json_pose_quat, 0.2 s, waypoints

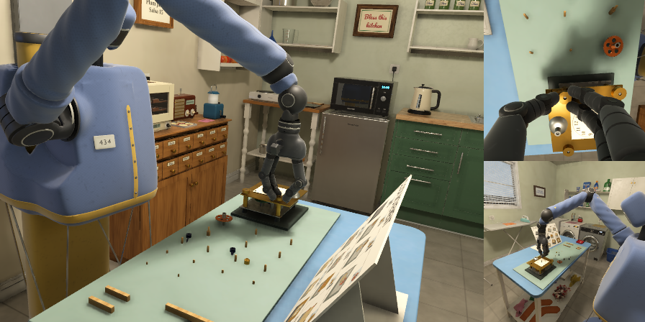R 672 143 104, -1 -1 -100, -100 -1 1, 13, tips 0 -20 176, 15 15 178, -15 14 178. Base. Camera 1141 -782 472, -53 81 -26, 82 57 8
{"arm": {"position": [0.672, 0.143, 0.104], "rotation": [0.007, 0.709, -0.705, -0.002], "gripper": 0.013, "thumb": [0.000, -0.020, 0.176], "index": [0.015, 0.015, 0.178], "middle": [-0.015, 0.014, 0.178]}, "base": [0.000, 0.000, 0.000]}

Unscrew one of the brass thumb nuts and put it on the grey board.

{"arm": {"position": [0.672, 0.143, 0.103], "rotation": [0.004, 0.849, -0.529, -0.004], "gripper": 0.000, "thumb": [0.000, -0.014, 0.174], "index": [0.015, 0.010, 0.176], "middle": [-0.015, 0.008, 0.176]}}
